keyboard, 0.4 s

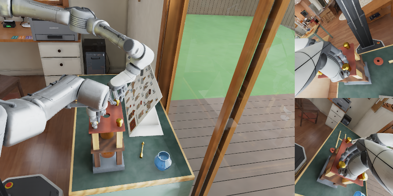R -151 581 647, 0 100 0, -11 0 99, 18, tips 16 33 134, 27 68 136, 6 66 135, -11 47 60. L -85 580 805, 0 100 -1, 84 0 55, 18, tips 16 -32 134, 27 -68 135, 7 -66 135, -11 -46 60. Base. Camera 866, 5 57 82, 100 -9 0

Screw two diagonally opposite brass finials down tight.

R> z7 thumb -1 -15 3 index 1 11 2 middle 0 8 2 L> z7 thumb 0 15 3 index 1 -10 2 middle 0 -9 2
